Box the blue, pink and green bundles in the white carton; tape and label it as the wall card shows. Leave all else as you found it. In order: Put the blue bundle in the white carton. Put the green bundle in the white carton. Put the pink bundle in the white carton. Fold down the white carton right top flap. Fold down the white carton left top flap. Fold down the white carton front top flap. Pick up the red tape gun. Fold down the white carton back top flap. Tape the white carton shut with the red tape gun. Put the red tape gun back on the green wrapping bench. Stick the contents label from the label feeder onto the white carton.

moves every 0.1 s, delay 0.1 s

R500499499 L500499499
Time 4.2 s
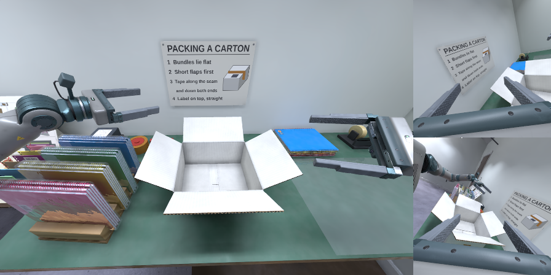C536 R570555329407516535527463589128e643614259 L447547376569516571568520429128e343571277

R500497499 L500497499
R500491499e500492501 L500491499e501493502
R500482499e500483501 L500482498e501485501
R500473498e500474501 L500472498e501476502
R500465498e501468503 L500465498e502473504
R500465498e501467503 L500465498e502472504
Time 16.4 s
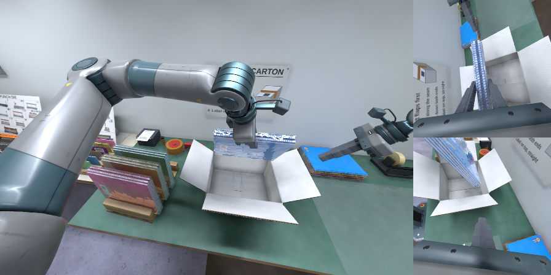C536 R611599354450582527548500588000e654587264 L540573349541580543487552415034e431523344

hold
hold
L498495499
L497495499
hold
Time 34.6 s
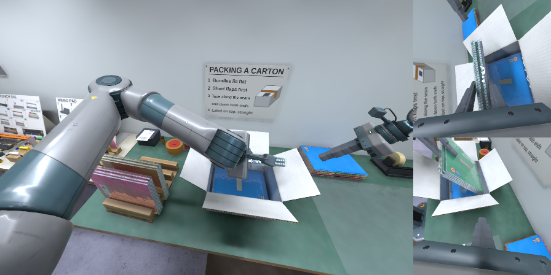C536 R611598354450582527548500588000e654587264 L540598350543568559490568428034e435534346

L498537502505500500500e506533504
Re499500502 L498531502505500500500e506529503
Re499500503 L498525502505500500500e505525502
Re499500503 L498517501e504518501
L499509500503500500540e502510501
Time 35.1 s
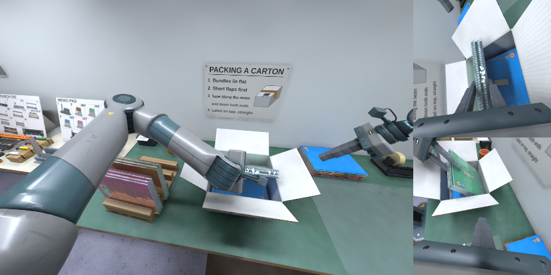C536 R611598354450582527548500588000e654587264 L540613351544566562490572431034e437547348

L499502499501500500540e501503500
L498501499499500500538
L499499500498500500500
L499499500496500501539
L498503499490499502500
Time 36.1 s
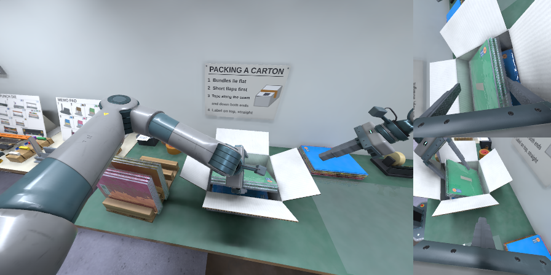C536 R611598355450582527548500588000e654587264 L539618351541579545488554417128e434548348

L498517493473500503500
L498518493473500503500
L498519493474500503500
L498516493476500503500
L498511493482500502500
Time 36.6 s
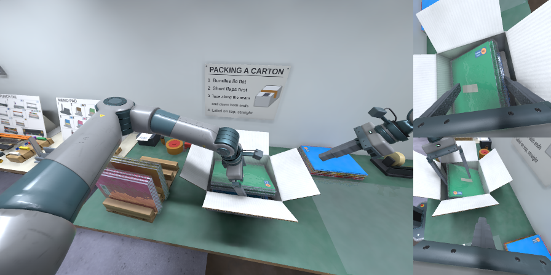C536 R611598355450582527548500588000e654587264 L539626349537592516486522403128e431549348

L498504494
L498492495494500501500
L498482497
L499480497
hold
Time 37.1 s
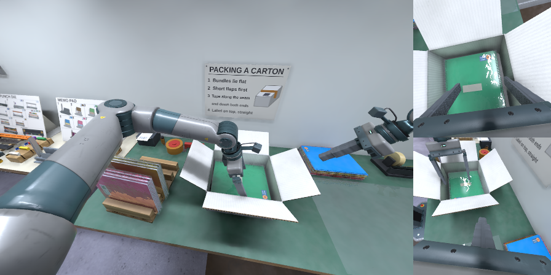C536 R611598354450582527548500588000e654587264 L539626347535594504486509401128e431551348

hold
hold
hold
hold
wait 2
L498499499
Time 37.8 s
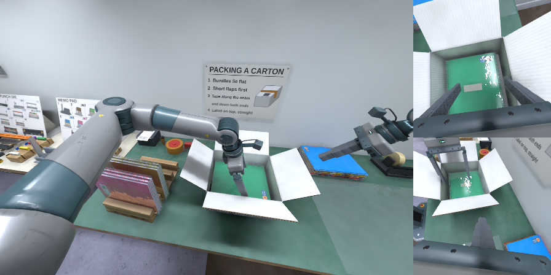C536 R611598355450582527548500588000e654587264 L539624347535594503486508401128e431549348

L497499499
hold
hold
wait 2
L494478496e494486499
L487459492500500500460e488473497
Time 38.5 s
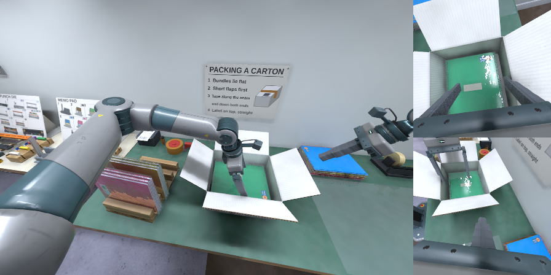C536 R611598355450582527548500588000e654587264 L539624347535594503486508401128e431549348

L474448491500500500460e475466494
L460452490500501500460
L446461492499501500460
L436469494498501500461
L431473495498501500500
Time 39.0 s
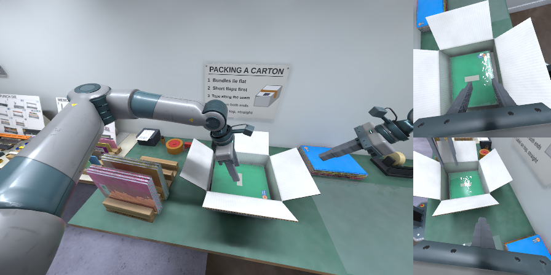C536 R611598355449582527548500588000e654587264 L526607344535594503485508401047e420539346

L428476495e432493476
L427477495498502501500e432493472
L427479495e432495468
L426482495498502501500e433499464
L425485495e433503460
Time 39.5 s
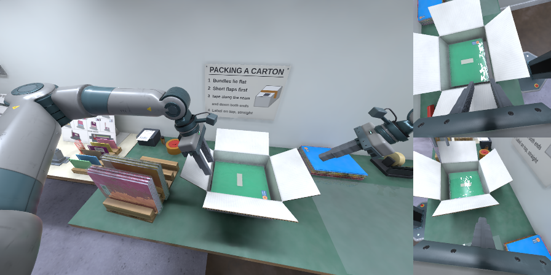C536 R612598355449582527548500588000e654587264 L500599342535594501484507402048e394536336

L424487495498501501500e436506457
L424488495498501501500e439506454
L424489495498501501500
L425489495498502501500
L424490495498502501500
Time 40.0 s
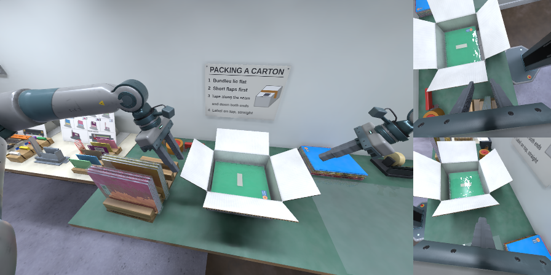C536 R612598355449582527548500588000e654587264 L472594340535594498483505402048e370538319

L425490495
L424490495498501501500
L425491495498501501500
L425496495498501501500
L425501495498501501500
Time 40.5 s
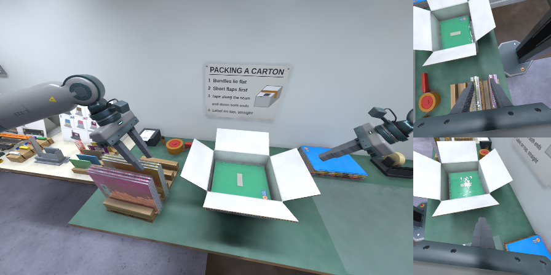C536 R612598355450582527548500588000e655587264 L444590339534594496481503402048e352543298

L426508495498501501500
L430513495498501501500
L448512496
hold
L487503498
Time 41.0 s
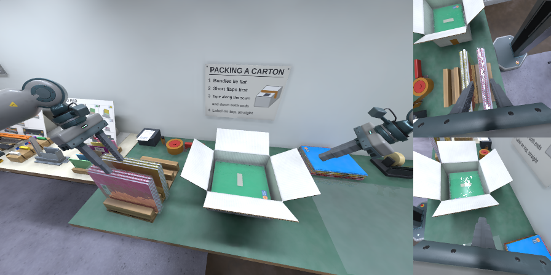C536 R612598355450582527548500588000e655587264 L419593337534594493480500402048e342548279

hold
hold
hold
hold
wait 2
L501499500
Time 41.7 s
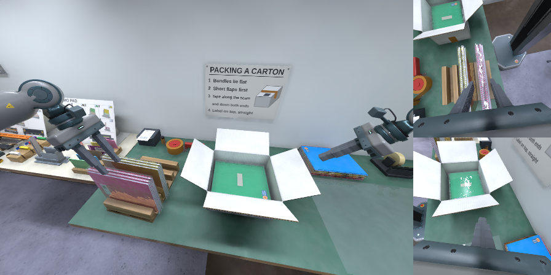C536 R612598355450582527548500588000e655587264 L417594337533594493479500402048e341549277

hold
hold
hold
hold
L504510496
L508522494
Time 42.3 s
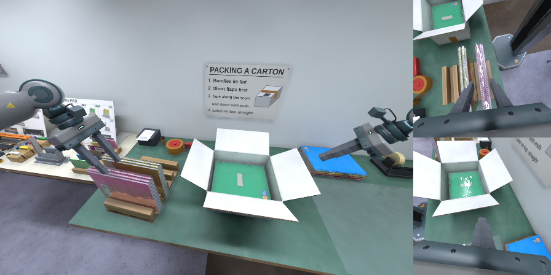C536 R612598355450582527548500588000e655587264 L417594337533594493479500402048e341549278

L511532493
L513536494
L513537495e502503504
L513536496
L510526497
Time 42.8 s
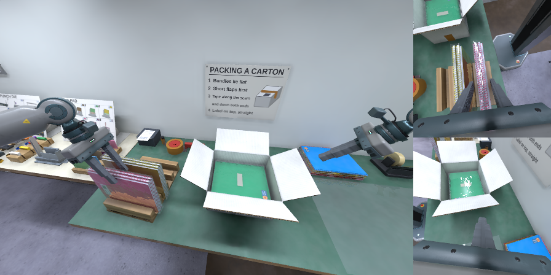C536 R612598355450582527548500588000e655587264 L421606336533594493479500402048e341551278

L506515497
hold
L500501498500500500460
L500500499500500500460
L500499499500500500460
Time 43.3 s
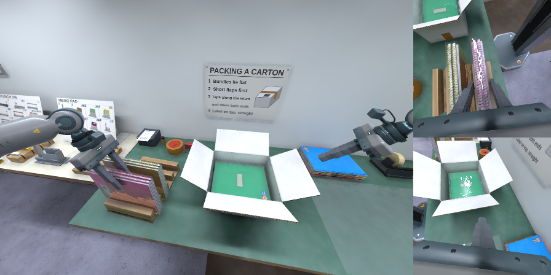C536 R612599355450582527548500588000e655588264 L423612335533594493479500402034e342552278

L500499499500500500490
L500497499500500500490
L500484499500500500490
L500467499
L500446500
L501432499
L500420499e506481511
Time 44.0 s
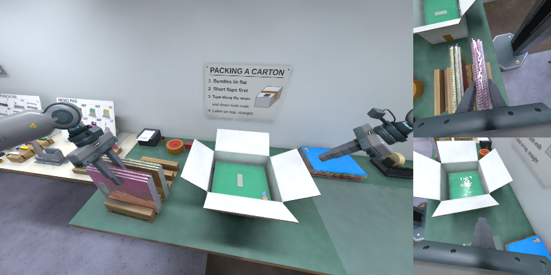C536 R612599355450582527548500588000e655587264 L423606335533594492479499402034e342551279

L501416499e506478512
L500414499
L501415499
L501416499
L503418499
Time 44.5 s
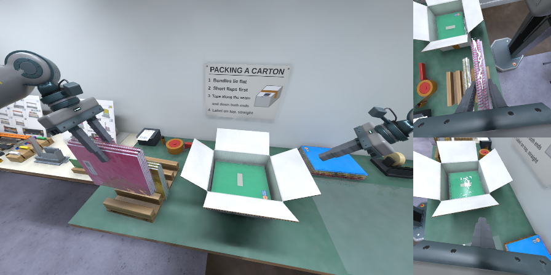C536 R612598355450582527548500588000e655587264 L423576335533594492479499402034e345542284

L515430499504500499500
L530445500506500498500e516473521
L550465501510499497500e518474522
L564481503512499497500e520477525
L574491503513499497500e523479529
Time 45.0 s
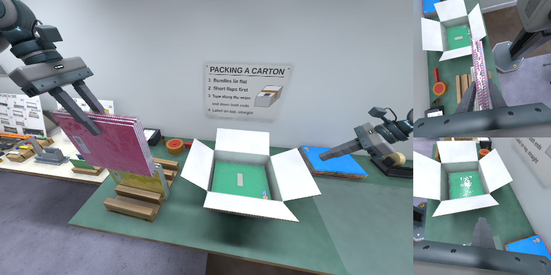C536 R612598355450582527548500588000e655587264 L430552335534594497480504402034e350532292

L578496503514499497500e528478533
L580499503514500497500e532476535
L581500503514500497500e535476537
L580501503514500497500e541475539
L580501504514499496500e547475540
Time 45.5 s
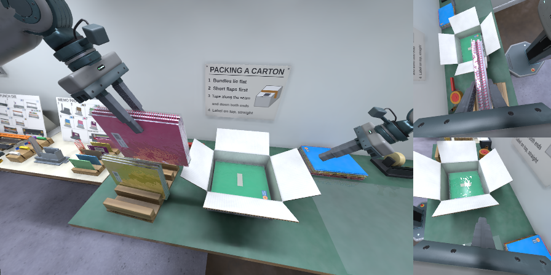C536 R612598355450582527548500588000e655587264 L458552338537592514482522404034e360524303

L580502504514499496500e552474540
L580503504514499496500e557474540
L580504504514500497500e563474540
L579504504515500497500e569476538
L579505505515500497500e574478536
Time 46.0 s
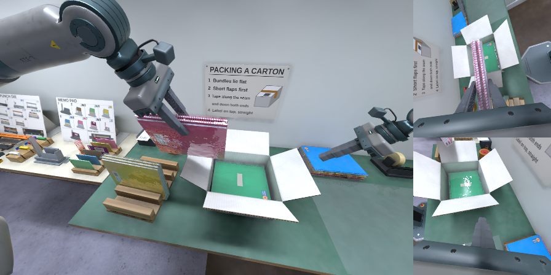C536 R612598355450582527548500588000e654587264 L489555341540586531485539409034e379514319

L579506505515500497500e577481533
L577509505515500497500e580485530
L573514504515500497500e580491527
L565526502515499497500e577502526
L556538500515499497500e574513525
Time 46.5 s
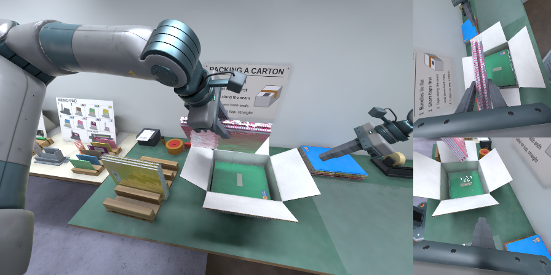C536 R612598354450582527548500588000e654587264 L518559343541578546486556418034e408507332

L548549498515499497500e572525525
L542552497514500497500e569531522
L530539496511500497500e552526516
Le530517509
L506506497
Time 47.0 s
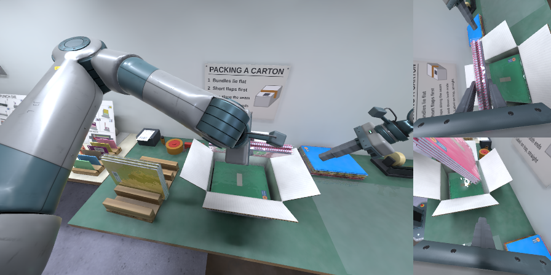C536 R611598354450582527548500588000e654587264 L537577344543568559489569429034e434514341

hold
hold
hold
L499517504506500499500
L498537507509500499500e512533511
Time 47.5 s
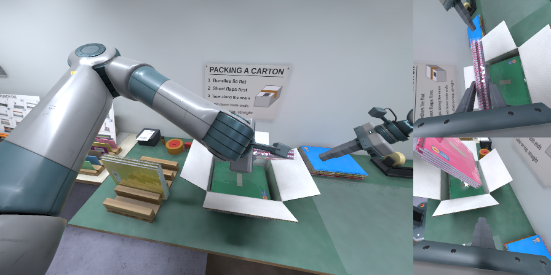C536 R611598354450582527548500588000e654587264 L539580343544567560490570430034e437516342

L497554509511500499500e517547514
L497556509510500499500e518549512
L497550507509499499500e515545511
L498541505507500499500e512540507
L498534503506499499500e510534506
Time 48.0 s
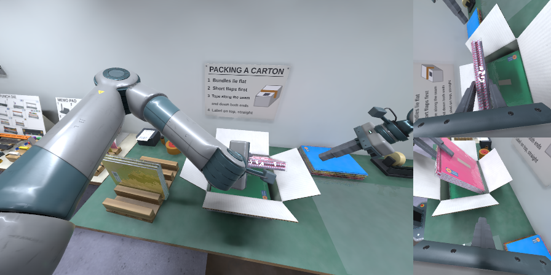C536 R611598354450582527548500588000e654587264 L539598347545560567491577437034e442531346

L499528502505500500500e508528504
L498518501e507520502
L499510501503500500540e504511501
L499501501502500500540
L499500500499500500525
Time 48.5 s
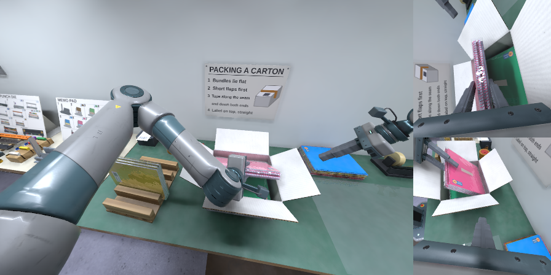C536 R611598354450582527548500588000e654587264 L539608349545556570491580441055e444541348

L499497501498500500500
L499497501496500500539
L499502500490500502500
L498506499483500503517
L498510497477500504500
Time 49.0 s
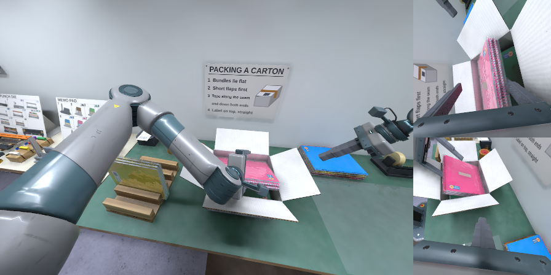C536 R611598355450582527548500588000e654587264 L539609349544559568491578438120e443540348

L497512496473500504500e477489498
L498514495472500504500
L498515496471500504500
L499516495471500504500
L499516495472500504500
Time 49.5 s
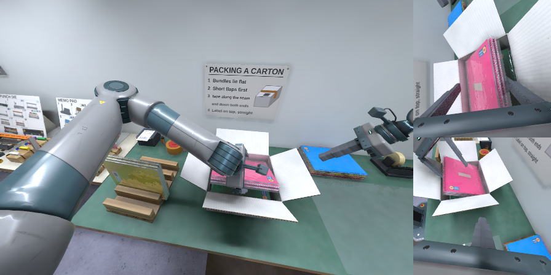C536 R611598355450582527548500588000e654587264 L539615349540579546488554417128e436538348

L499515495473500503500
L498515495474500503500
L498512494479500502500e495510501
L498507494484500501500e497508501
L499494495e498499500
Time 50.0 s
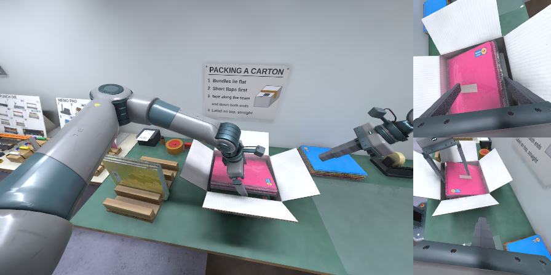C536 R611598355450582527548500588000e654587264 L539622347536592516486522403128e432540348

L499484497495500500500e498493499
L498483497
hold
hold
L499498499
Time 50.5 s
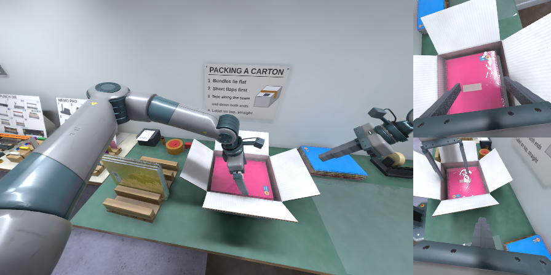C536 R611598355450582527548500588000e654587264 L539618346536593508486514402128e431538347

hold
hold
L493483496499498500500
L486469494498495499500
L480465494497488497500
L477472495495483496500
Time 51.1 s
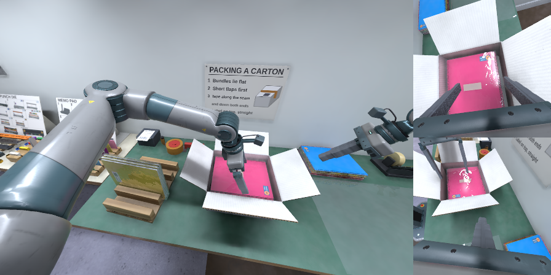C536 R611598354450582527548500588000e654587264 L537615346536593508488513402128e430536347

L476481496493478495500
L477485498492476494500e471496494
L477487499492475494500e471495493
L477487498492475494500
L476487498493475494500
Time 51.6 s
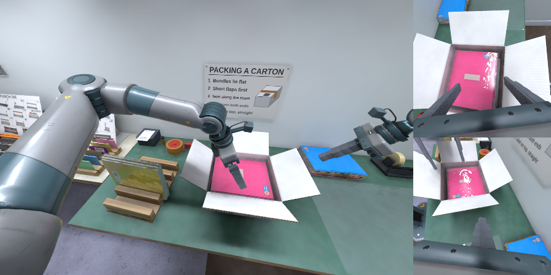C536 R611598355450582527548500588000e654587264 L529606345540591511515505401128e419532344

L476487498493475494500
L476487499493476494500
L476487499492476493500
L477487499492475493500
L477487498492475493500
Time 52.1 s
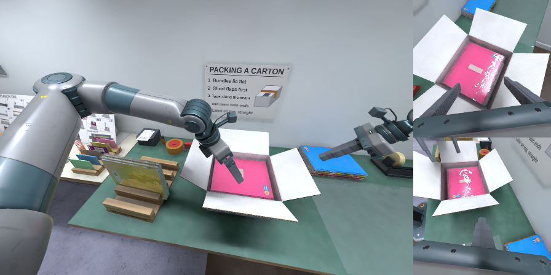C536 R612598355450582527548500588000e654587264 L521601344543589516546493411128e408531341

L476488499492475494500e476498490
L476487499493475494500e476495489
L476487499493475494500
L476488499492475494500
L476488499492476494500
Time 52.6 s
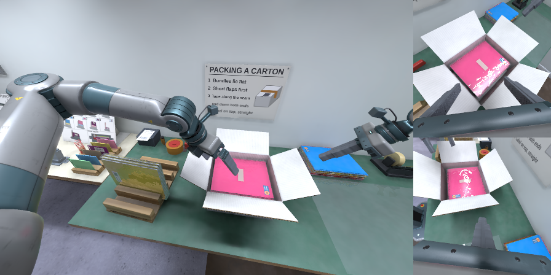C536 R612598355449582527548500588000e654587264 L512597344544587521571480433128e398530337

L475488499492476494500
L475487499493475494500
L475488499493475494500
L475487499493475494500e481497488
L476488499492475494500e481496488
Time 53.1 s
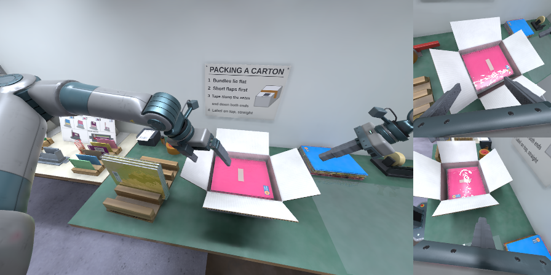C536 R612598355450582527548500588000e654587264 L503592344544586527587468462128e389530332

L475488498492475494500e481495487
L477489498492477494500e484497488
L482491499495483496500e487497491
L489494499497490498500
hold
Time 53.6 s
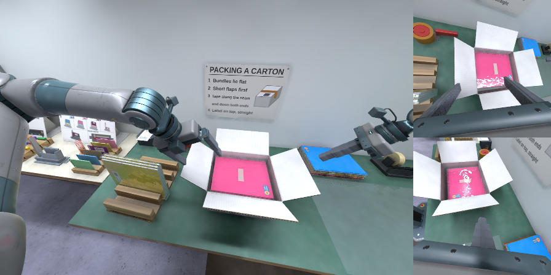C536 R612598355450582527548500588000e654587264 L495588344541585532591459493128e382529327

hold
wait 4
L499500499
L498500499
hold
hold
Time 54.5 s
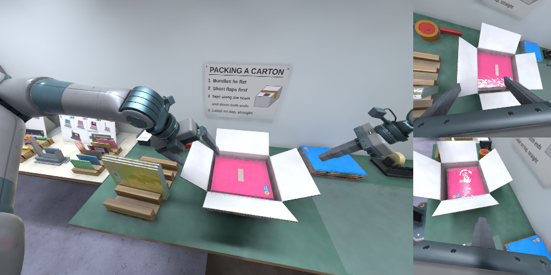C536 R612598355450582527548500588000e654587264 L493588344540585533591458497128e382528327

hold
hold
R479495490498496495500
R459492481496493490500e498486516
R442489474494490486500e498475523
R435488471493489484500e499464526
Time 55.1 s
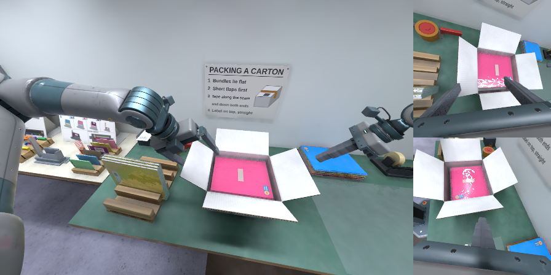C536 R605597352453585523544500590000e654586266 L493588344540586533591458497128e381528326

R434493470493489486500e495467530
R434500472494491488500e492471531
R436512475496493492500e489483528
R437522479497496495500e486497526
R438531482
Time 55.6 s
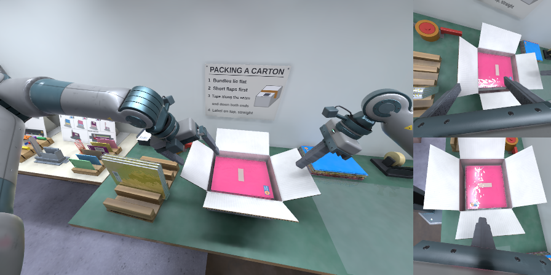C536 R581597342467593512533499594000e652575276 L493588344540585533591458497128e382528326

R442537485
R455540489500499500500
R469543492
R484544495 L500499498
R494544496
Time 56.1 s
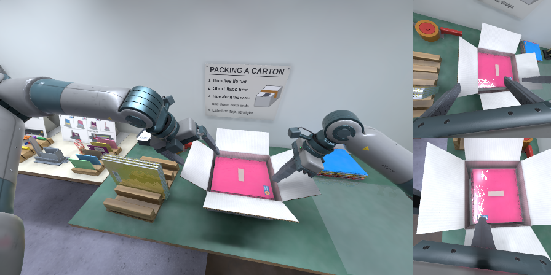C536 R563612337468594511532500595000e647581282 L493588344540585533591458497128e382528326

R503539497
R510532497
R517521496
R523511495
R527504494
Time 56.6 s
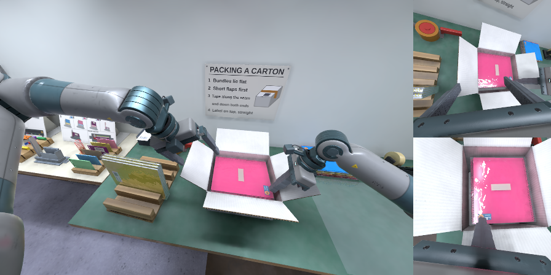C536 R565625336468594511532500595000e648588277 L493588344540585533591458497128e382528326

R531501494
R536502493
R536499492
R525488493
R513474495
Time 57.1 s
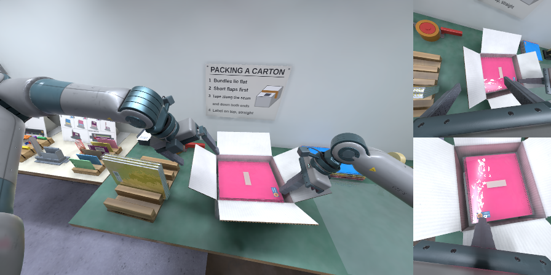C536 R575625335467594511531500595000e653586268 L493588344541585533591458497128e382528326

R502460497
R499453501
R508453509
R524455518
R539457527
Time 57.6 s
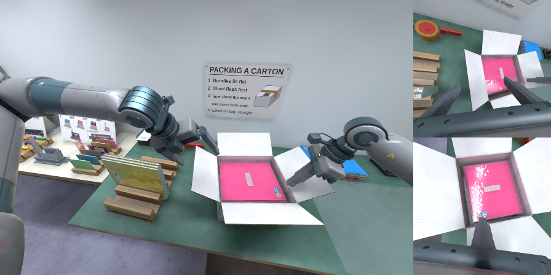C536 R578611336468594511532500595000e654580270 L493588344540585533591458497128e382528327

R549458531
R554462533501501502500
R557468532502501504500
R561481531503502508500
R564493529505503513500
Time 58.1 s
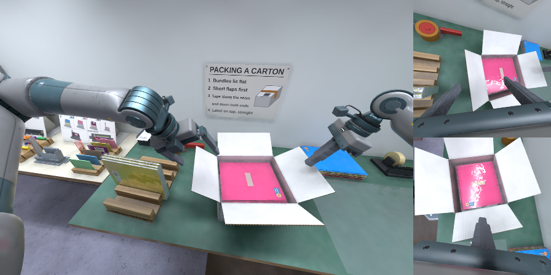C536 R597597348465593512532500595000e655572272 L493588344540585533591458497128e382528326

R567504527507505517500
R565509525508506518500
R549508517507505513500
hold
R511501504
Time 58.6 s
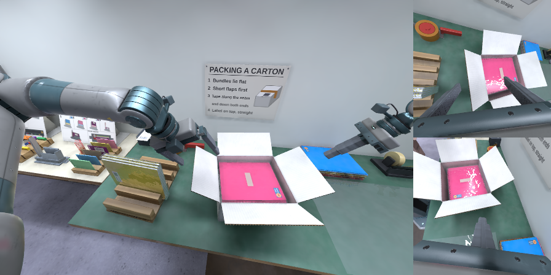C536 R619598358448583520537501593000e657573266 L493588344540585533591458497128e381528326

hold
hold
R499500499500500500500
hold
R497501500
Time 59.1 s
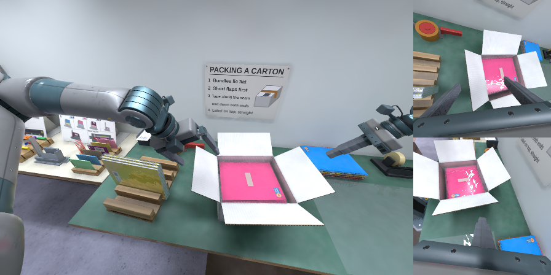C536 R621598359447582522538500593000e658574265 L493588344540585533591458497128e381528326

R487511503500498500500
R475523506500497500500
R466534506
R461537504500498500500 L500502500
R457525501 L502513501500498499500
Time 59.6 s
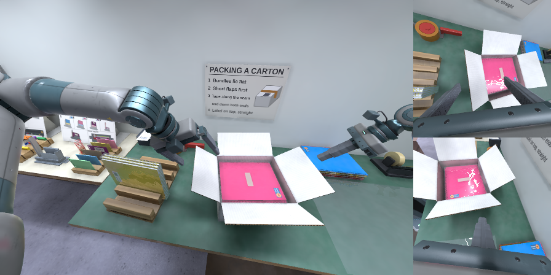C536 R615605360446582520535500594000e656577266 L493588344540585533591458497128e381528326

R453508500 L505527501500497499500
R448490499 L510540500e516522515
R445480500 L516545499500498500500e523525520
R442476500 L525535497
R442478500 L532520495
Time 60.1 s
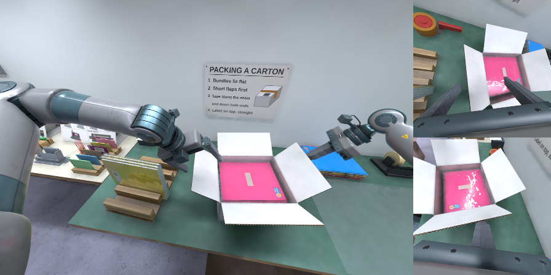C536 R597607360447582520535500594000e654581269 L497599344540585533591458500128e385534330

R440488500 L539501492
R441500499 L543488490501500501500e553487522
R446516499 L546483487501500503500e561478521
R453531499 L549483486500500504500e568475518
R462543499 L549487484500500506500e573476515
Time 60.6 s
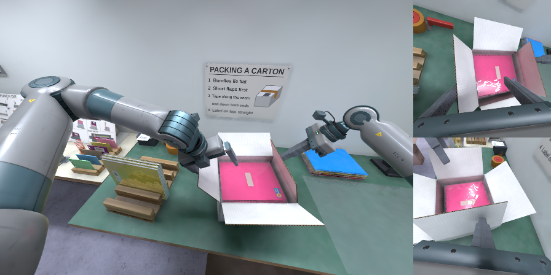C536 R575605361447582520535500594000e649582278 L512599342538586534592460500128e403533339

R469549499 L549491483500500508500e576477512
R479540499 L547500482500500511500e580481509
R489526499 L545508482500500512500e583487505
L543517481500500514500e583493502
L539523482500500514500e580499499
